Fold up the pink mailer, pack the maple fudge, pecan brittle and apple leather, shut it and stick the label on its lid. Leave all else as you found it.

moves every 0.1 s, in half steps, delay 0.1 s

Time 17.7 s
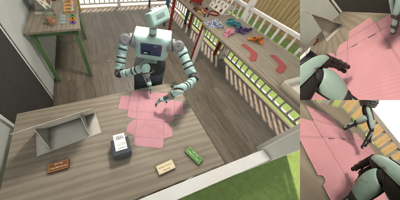C552 R514744472503599489527489404060t513489603i513587604m505536562e443739515 L532741432497600506597501525080t513510603i518411604m503411605e606715483

L426484508487534493500e446478460
L454488506491520496500e466486477
L479494504497510499500
R501498502
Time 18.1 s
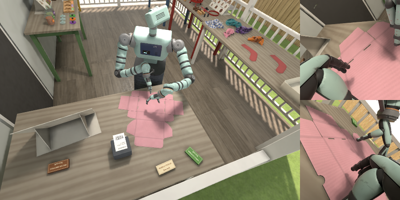C552 R514744472503599489527489404060t513489603i513587604m505536562e443739515 L521739432502600500600498507080t513510603i518411604m503411605e598711477

hold
hold
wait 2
L501496502
L502496504
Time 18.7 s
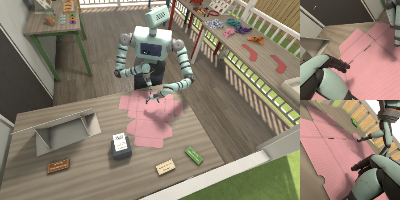C552 R514744472503599489527489404060t513489603i513587604m505536562e443739515 L521739432501600501600498507080t513510603i518411604m503411605e597711477

hold
L499498503
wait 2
R500518500t500505501i500494501 L498528501497500499500
R498538496t500509500i500489495 L498558501
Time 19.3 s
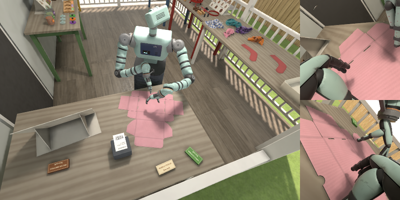C552 R514745472503599489527489404060t513490603i513587604m505536562e442739516 L521739432502600500600498507080t513510603i518411604m503411605e597713478

R498542496498500501500t500512495i500488491 L500560500
R500540496t500513489i500491489 L500552500
R500524500t500512487i500493489 L500538500
Rt500508491i500497494 L499526503
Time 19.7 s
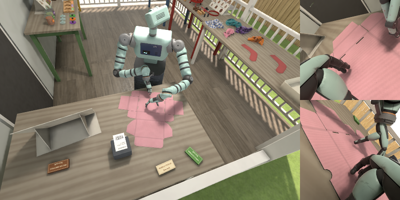C552 R514753471503599489527488404040t513502600i513573598m505536562e439739517 L521751432502600500600498507080t513510603i518411604m503411605e596717481

R500500500t500505495i500497496
Rt500502500i500499500 L501516502
Rt500506500i501494499m500500498 L500516500502500495500
Rt500501500i500499500m500500501
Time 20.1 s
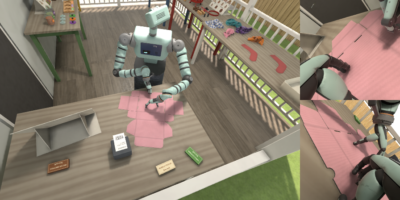C552 R514754471503599489527488404030t513510591i513568592m505536562e438739517 L521753432499600499600501507080t513510603i518411604m503411604e596719482

R498498501t500500499m500500501 L499514503m500499502
Rm500500501
R499502498 Lm500499503
R498510496
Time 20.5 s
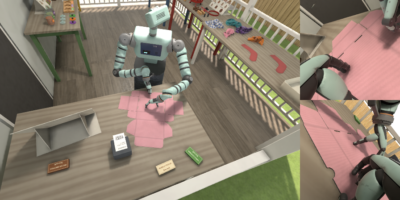C552 R514754471503599489527488404028t513512591i513567592m505536563e438739517 L521753432499600499600501507080t513511603i518411604m503411604e596719482

R498512492501500497500 L501516502
R496506488 Lm500498502
R497502490
R499502494
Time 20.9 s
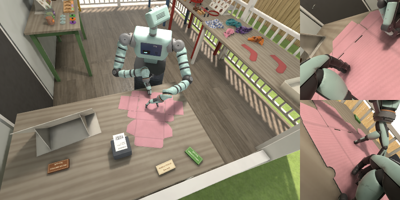C552 R514756470504599489527488404028t513511591i513567592m505537563e437738517 L521753432498600499600502507080t513511603i518411604m503411605e596719482

R500498496
R498494496
R498492501e499496494 Lm501498501
R500496509
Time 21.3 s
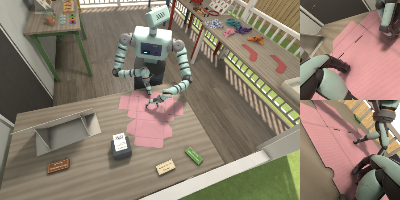C552 R514755470504599489527489404029t514510591i513567592m505537563e437738516 L521753432498600499600502507080t513511603i518411604m503411606e596719482

R500504509
R499508503 Lm500497501
R498506496
R499504489 Lm500497500
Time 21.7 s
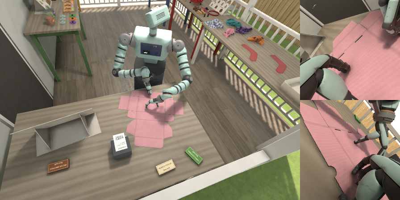C552 R514756471504599489527488404028t513511591i513567592m505537563e437738516 L521753432498600499600502507080t513511603i518411604m504411606e596719482

R498502487
hold
R497496495
R497484495
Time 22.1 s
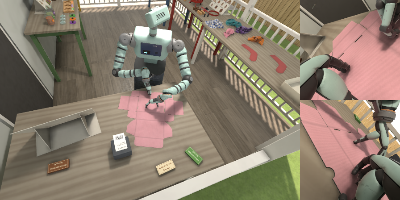C552 R514756470504599489527489404029t514511591i513567592m505537563e437738516 L521753432498600499600502507080t513511603i518411604m503410605e596719482

R499470494 L498516501
R499464489
R497464486t498502499
R497462481t498503498
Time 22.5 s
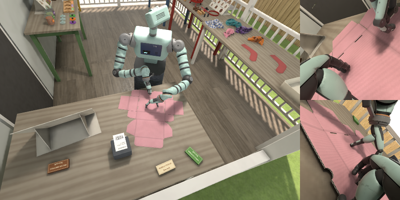C552 R514751468504599489527489404030t514509592i513567592m505537563e439738514 L521753432499600499600502507080t513511603i518411604m503410605e596719482

R497464477e510484475
R498468474 Lm501499502
R497474486498498501500t498504498
R499482507496496500500t498504498
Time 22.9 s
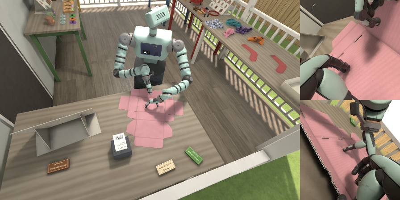C552 R513744464504599489527488404030t513510591i513567592m505537563e441735510 L521753432499600499600501507080t513511603i518411604m503409605e596719482

R502504526493494499500t498503498 Lm501500502
R502538539492492497500t500500499
R503554537491492496500t501498501
R502554521494494496500 Lm500501501
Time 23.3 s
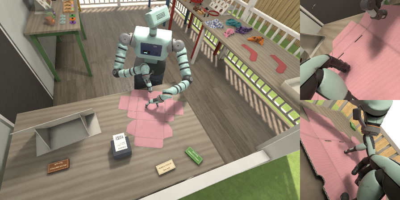C552 R514746469505599484531483406026t512514590i513567592m505537563e438736513 L521753432498600499600502507080t513511603i518411604m504409605e596719482

R499540503496494497500e474494506
R499518485e481486489
R499502476500496500500
R498498474500496500500
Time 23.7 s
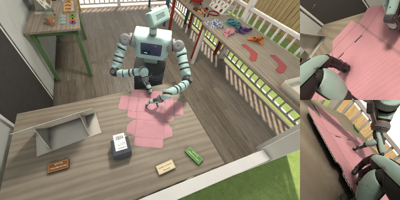C552 R515754469508598481535479409028t513511591i513567592m505537563e432735514 L521753432498600499600502507080t513511603i518411604m503409605e596719482

R497482472 Lm500501502
R496458471 Lm500502502
R494444465497500499500
R492446457491500496500e494472470
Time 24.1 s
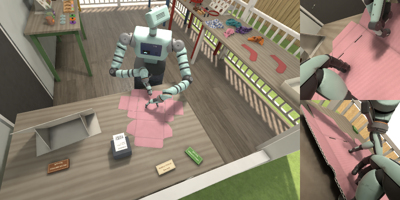C552 R514748463508598480536479409029t514510591i513567592m505537563e433732510 L521753432498600499600502507080t513511603i518411604m503409605e596719482

R482456451487502496500t498501499
R465468448486506494500
R453482447491510496500 Lm501504502
R450496445500510500500 Lm502507502
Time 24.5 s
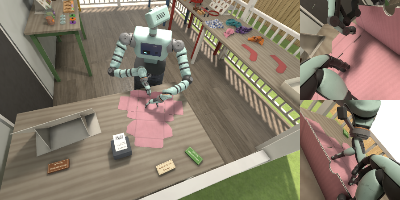C552 R510741454511595472533470411030t515510591i513567592m505537563e429728507 L521753432499600499600502507080t513511603i518411604m502406605e596719482

R453506447505510502500t496503499
R460514455505510502500t496503499 Lm503508502
R468520463505508502500t496503499e488486495 Lm503509502
R477524467506506504500t497502499 Lm503510502
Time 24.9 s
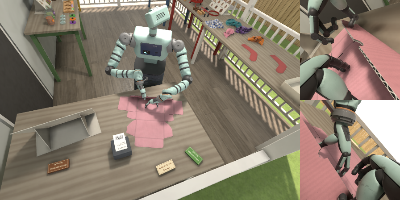C552 R500742442508596474526473407028t513511590i513567592m505537563e424723506 L521753432499600499600501507080t513511603i518411604m502406604e596719482

R479510490501498502500
R477484525495484498500 Lm503511503
R469472545492474497500t497500499 Lm503512503
R464476552495468498500
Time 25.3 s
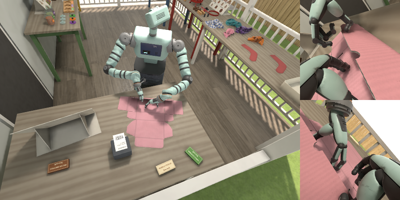C552 R496742442509596475529473408027t512512590i513567592m505537563e420722507 L521753432499600499600501507080t513511603i518411604m503407604e596719482

R461482551500466500500 Lm503513503
R462486544504466503500t500499500
R464488540508466507500 Lt500499500m503514503
R466488540512466510500t501498500 Lm503515503
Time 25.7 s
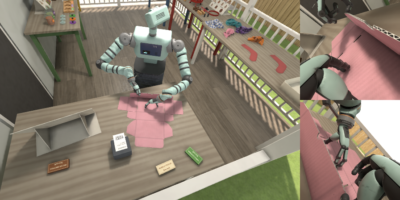C552 R488738453514596476551472419027t511513590i513567592m505537563e404713515 L520753432499600499600501508080t513511603i518411604m503407604e596719482

R470488538513468509500t501498500
R472488537512468510500t502499500 Lm503516503
R472492534508468512500 Lt499499500
R476496532504468512500t501500500 Lm503517503
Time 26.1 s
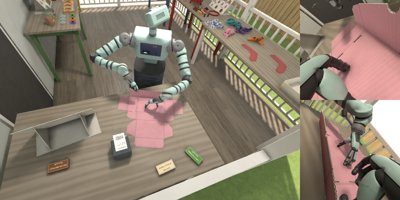C552 R481736461512598487571482432028t512511590i513567592m505537563e394699518 L520753432499600499600501508080t513511603i518411604m503407604e596719482

R482500531499466512500 Lt499498500
R487504531495466512500 Lm503517503
R489506528492468511500 Lt500498501m503518503
R489506528490470512500 Lt500498501
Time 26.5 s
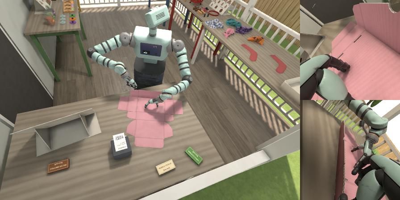C552 R476736468506599487587489452028t513511590i513567592m505537563e390691521 L520753432499600499600502508080t512510603i518411604m503408605e596719482

R491506527490468512500 Lt500497501m503519503
R491506527489468510500 Lt501497501
R493504521493476508500
Lt501497500m503520502
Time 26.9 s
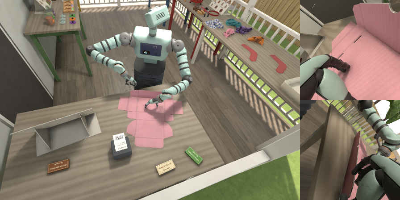C552 R473737474502598480597493476028t513511590i513567592m505537563e388689524 L520753432499600499600502508080t512508604i518411604m503408605e596719482

hold
hold
R500500500500500500500 Lm503520502
hold
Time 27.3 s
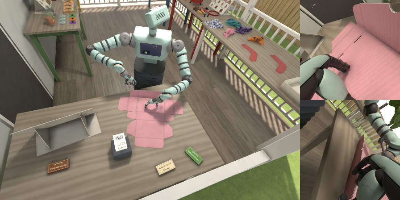C552 R473738475501598479598495480028t513511590i513567592m505537563e388688525 L520753432499600499600501508080t513507603i518411604m504409605e596719482

R503498501 Lm502520503
R503498501
Lm502520503
hold
Lm502521502
hold
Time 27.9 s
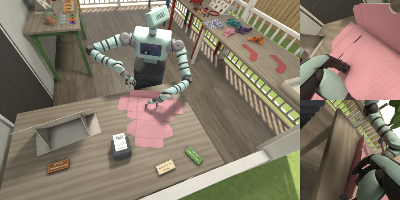C552 R473737475501598479598495480028t513511590i513567592m505537563e388688525 L520753432498600499600502507080t513506603i518411604m504411605e596719482

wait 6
Lm502521501
hold
hold
hold
Lt501500500
hold
R502504499498500501500 Lm502519502
R498524492484496504500
R496546484471492508500
R495554480467490510500 Lm502518502
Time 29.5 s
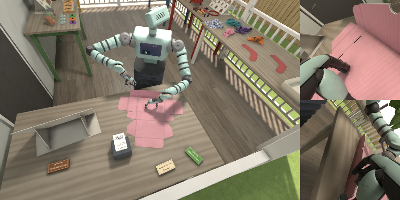C552 R472741474500596471598495483028t513511590i513567592m505537563e388693527 L520753432498600499600502507080t514506603i518411604m504411605e595719482

R494552479464490509500
R489542470468490507500
R485528461477492507500
R485506445494496505500 Lm502518502
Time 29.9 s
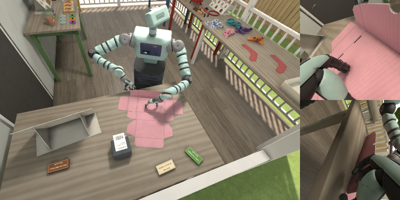C552 R470751468497587451600498490028t513511590i513567592m505537563e389700530 L520753432498600499600502507080t514506603i518411604m504411605e596719482

R493486432512500501500 Lt499502500
R506480432526500498500 Lt499504500m502517502
R521480436534500496500
R539478444537502497500
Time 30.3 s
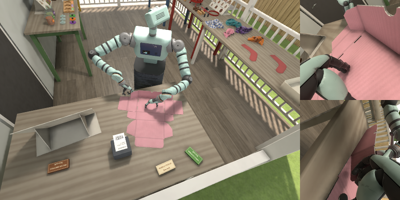C552 R469750454497590456600499492028t513511590i513567592m505536562e393696519 L520753432498600499600502507080t513508603i518411604m504411605e596719482

R553478455538500499500 Lt500501500
R566484471535500498500 Lm501517503
R572490488532500497500 Lm501516503
R572498506526500498500i500501499
